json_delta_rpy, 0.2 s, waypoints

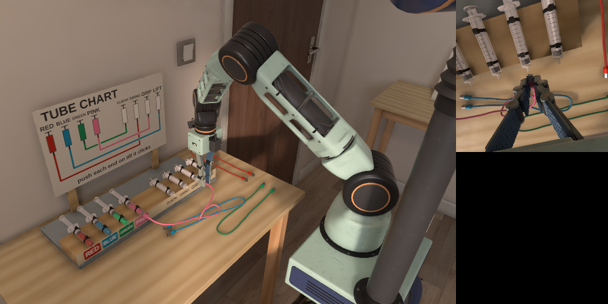R 526 -32 76, -1 1 -100, 0 -100 -1, 10. Base. Camera -118 660 781, 53 -66 -53, -76 -64 4

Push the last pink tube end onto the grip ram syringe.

{"arm": {"position": {"x": 5.0, "y": 0.0, "z": 0.2}, "rotation": {"roll": 0.0, "pitch": -0.1, "yaw": 0.0}, "grip": 0.00}, "base": {"forward": 0.2, "left": 0.0, "turn_left": 0.0}}
